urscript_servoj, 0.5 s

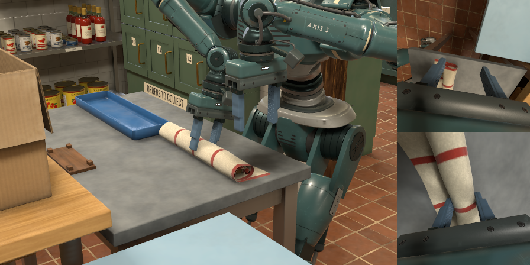R joints 114 -4 -123 107 -92 58 30, 380 39 30, 28 -5 -96, 94 -19 29, 43. L joints 88 54 -74 100 92 -106 124, 463 273 169, 0 1 -100, 98 -20 0, 69. Torso joints 362. Base. Camera 1234 925 517, -65 -68 -35, -72 69 -2
servoj([1.9846, -0.0742, -2.1532, 1.8658, -1.5974, 1.0167, 0.5253]) # right
rq_move(156) # right
servoj([1.5445, 0.9340, -1.2843, 1.7398, 1.5979, -1.8417, 2.1722]) # left
rq_move(94) # left
set_torso([0.362])
set_base([0.000, 0.000, 0.0000])

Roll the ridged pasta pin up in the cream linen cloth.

servoj([1.9873, -0.0913, -2.1759, 1.8695, -1.6445, 1.0144, 0.5672]) # right
rq_move(130) # right
set_base([0.000, 0.000, -0.0001])
